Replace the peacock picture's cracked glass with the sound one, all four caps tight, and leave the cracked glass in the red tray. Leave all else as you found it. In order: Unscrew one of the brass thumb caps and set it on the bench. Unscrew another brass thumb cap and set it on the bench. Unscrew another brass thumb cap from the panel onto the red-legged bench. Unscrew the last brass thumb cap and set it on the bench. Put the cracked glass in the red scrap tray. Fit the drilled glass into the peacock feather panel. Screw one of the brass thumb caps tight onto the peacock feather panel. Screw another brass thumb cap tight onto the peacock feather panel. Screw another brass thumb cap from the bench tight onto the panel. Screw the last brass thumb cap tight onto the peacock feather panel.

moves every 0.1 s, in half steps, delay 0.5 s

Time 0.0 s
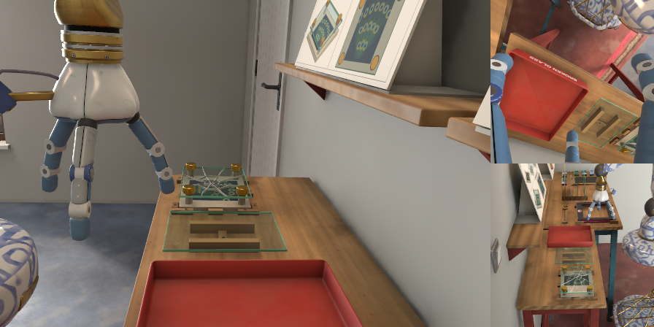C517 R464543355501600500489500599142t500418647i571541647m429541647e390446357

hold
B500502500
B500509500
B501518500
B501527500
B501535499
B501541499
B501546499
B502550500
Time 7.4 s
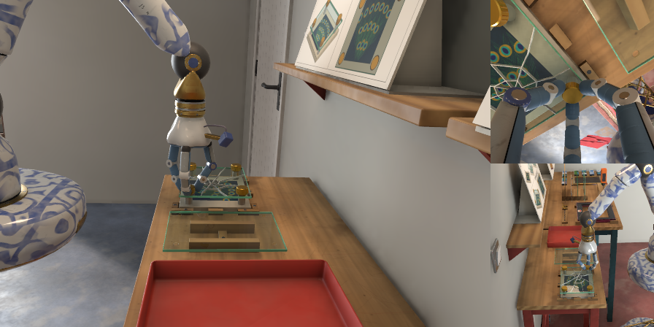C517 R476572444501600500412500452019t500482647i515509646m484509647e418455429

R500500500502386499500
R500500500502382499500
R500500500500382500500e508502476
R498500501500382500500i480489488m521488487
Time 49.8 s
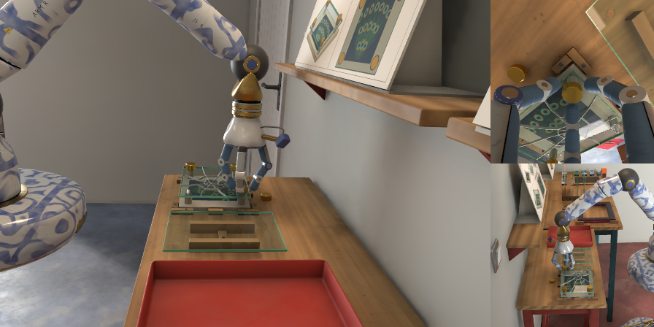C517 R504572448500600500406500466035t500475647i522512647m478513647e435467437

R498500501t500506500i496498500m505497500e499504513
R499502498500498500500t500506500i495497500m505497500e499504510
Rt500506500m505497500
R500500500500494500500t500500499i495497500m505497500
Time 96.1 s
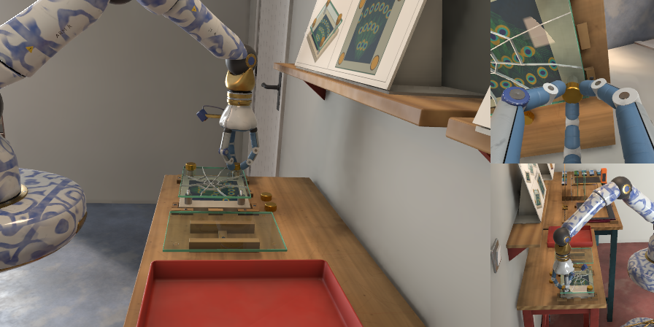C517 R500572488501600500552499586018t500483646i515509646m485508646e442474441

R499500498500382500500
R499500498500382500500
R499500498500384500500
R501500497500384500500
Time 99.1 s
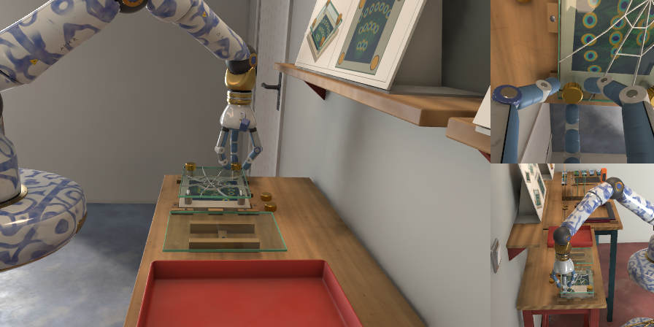C517 R500571488501600500410500544034t500475646i522512646m478512646e449479431

R500500500500618500500
R500498500500616500500
R500498500500618500500
R499500498500618500500
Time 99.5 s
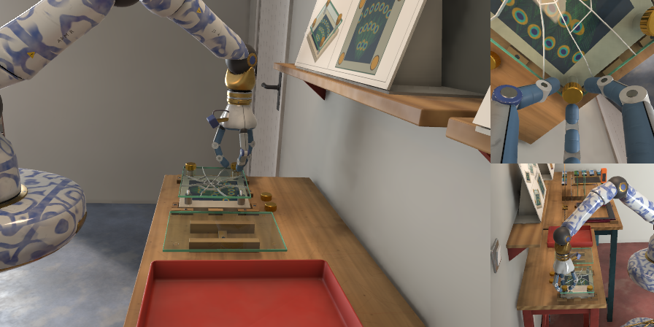C517 R500571488501600500474500597034t500475646i522512646m478512646e445476436

R500500500500618500500
R500500500500616500500
R500498500500618500500e488498518
R500498500500618500500
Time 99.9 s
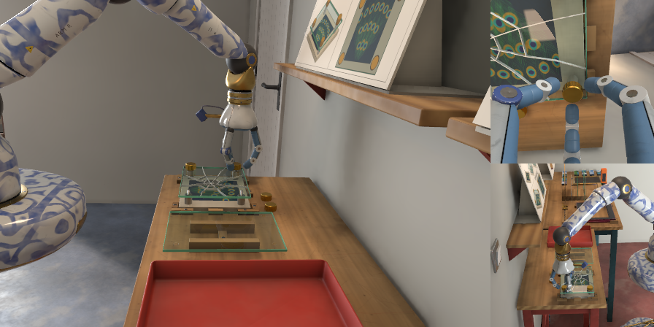C517 R500571488501600500557499582034t500475646i522512646m478512646e442474441

R500500500500616500500
R498500501500616500500
R499500498500616500500
R500500500500618500500
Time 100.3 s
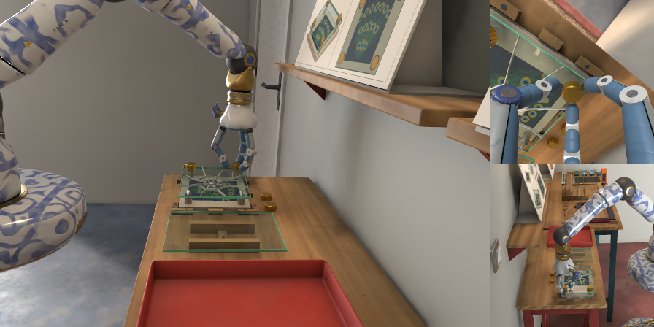C517 R500571488501600500599499510034t500475646i522512646m478512646e438474446

R500500500500618500500
R500500500498618501500
R500498500498616501500
R500498500499618498500
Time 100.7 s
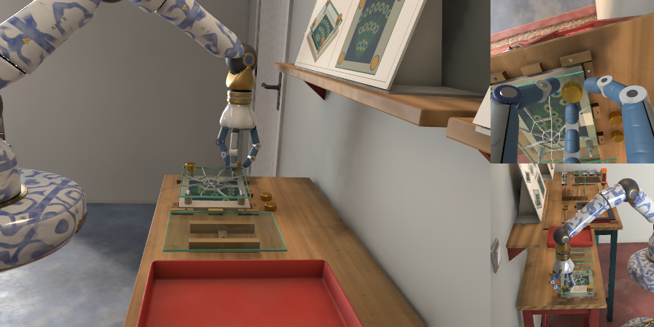C517 R499571488501600501573500431034t500475646i522512646m478512646e436473451

R499500498499616498500
R499500498500618500500
R500500500500610500500
R500500500500568500500
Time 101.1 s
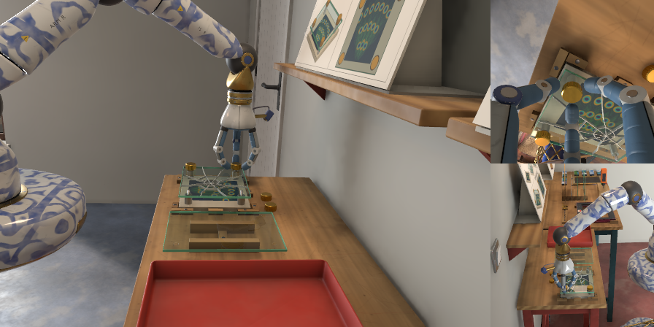C517 R500571488500600500495500400034t500475646i522512646m478512646e433474456

R500500500500526500500
hold
hold
Rt500502500i498499500m501499500
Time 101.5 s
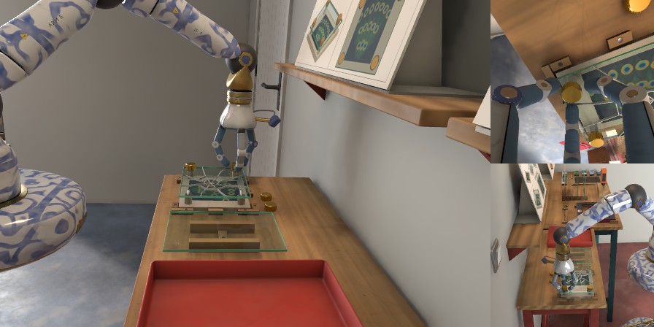C517 R499571488501600500421501438034t500475646i522512646m478512646e429476461

R500500500500498500500t500504500i497498500m503498500
Ri496498500
R500500500500498500500t500504500i496498500m503498500
Rt500504500i496498500m504498500
R499500498500494500500t500504500i496498500
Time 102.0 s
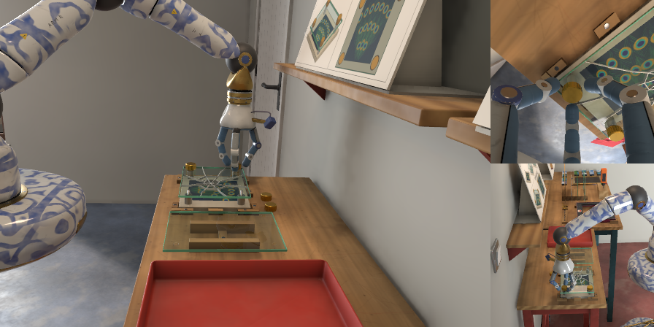C517 R499571488501600500410501456034t500475646i522512646m478512646e428476463

R499500498500472500500t500504500i496498500m504498500
R500500500500446500500t500502499i497498499m503499499
R500500500500418500500t500508496i491494495m510495495
R500500500500396500500t500514493i484489490m517491490
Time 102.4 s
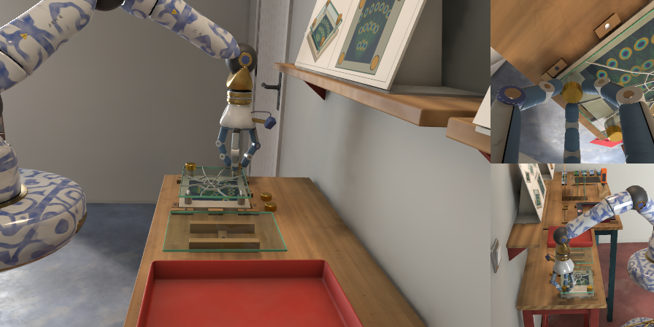C517 R499571488501600500411501455027t500479646i518511646m481511646e428477463

R500500500500384500500t500516492i482488488m519490489
R500500500500382500500
R499498498500382500500
R499498498500382500500t500514493
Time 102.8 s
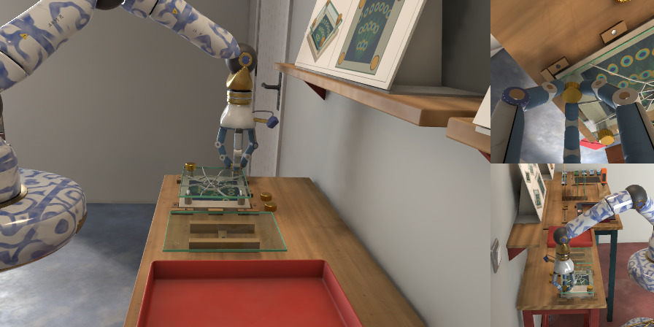C517 R499571488501600500422501438022t500481647i516510647m483509647e429476462

R499498498500384500500i484488490m518492490
R499498498500384500500
R499500498501382502500
R499500498501382502500
